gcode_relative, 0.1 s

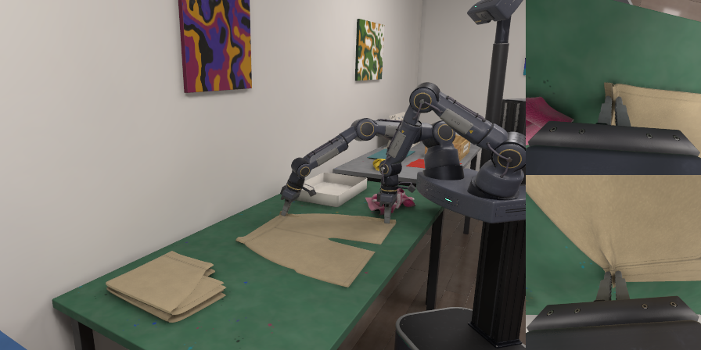R 733 -281 818, 27 -21 -94, 61 80 0, 7. L 344 -89 814, 0 0 -100, 65 76 0, 6. Base. Camera 1171 1364 1416, -20 -95 -24, -98 21 -2

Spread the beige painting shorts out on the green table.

T1 G91 G1 X0.4 Y0.9 Z-0.2 A0.0 B0.0 C0.0 S6.0
T2 G91 G1 X0.7 Y0.9 Z0.0 A0.0 B0.0 C0.0 S6.4
